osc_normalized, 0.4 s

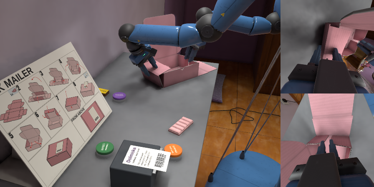R 471 -12 74, 25 -2 -97, -95 20 -25, 17. L 539 227 75, -15 -52 -84, -24 -80 55, 40. Base. Camera -113 1183 575, 52 -71 -47, -80 -60 1

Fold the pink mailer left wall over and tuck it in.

[-0.004, 0.003, 0.006, -0.023, -0.005, 0.000, 0.62, -0.017, -0.123, 0.009, 0.272, -0.277, 0.095, 0.15, 0.000, 0.000, 0.000]
